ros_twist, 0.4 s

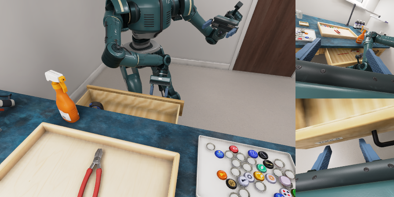R 386 -155 47, 41 -41 -82, -71 -71 0, 68. L 444 109 385, 30 -95 -7, -94 -31 11, 110. Camera 973 -559 643, -66 38 -64, 50 87 0

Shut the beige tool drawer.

right_twist: {linear: {x: 0.024, y: -0.025, z: 0.000}, angular: {x: 0.00, y: 0.00, z: 0.00}}
right_gripper: {position: 0.068}
left_twist: {linear: {x: 0.000, y: 0.000, z: 0.000}, angular: {x: 0.00, y: 0.00, z: 0.00}}
left_gripper: {position: 0.110}
